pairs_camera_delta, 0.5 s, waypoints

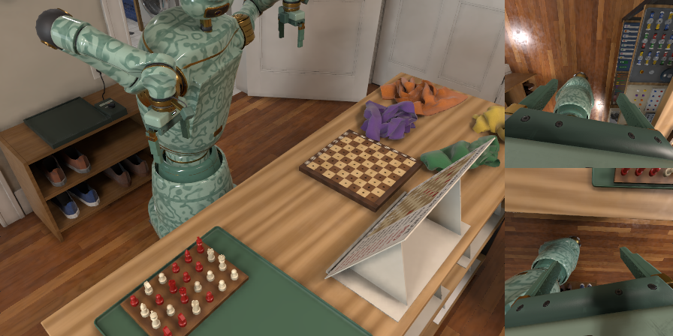R -208 -58 1092, 3 77 64, -47 57 -67, 110. L 154 -519 1688, 3 77 64, 56 51 -65, 110. Base. Camera 1630, -3 -77 -64

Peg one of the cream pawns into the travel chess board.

R: position x=+0 y=+0 z=+0 | L: position x=+0 y=+0 z=+0 | base forward=+69 left=+6 turn_left=-0.2
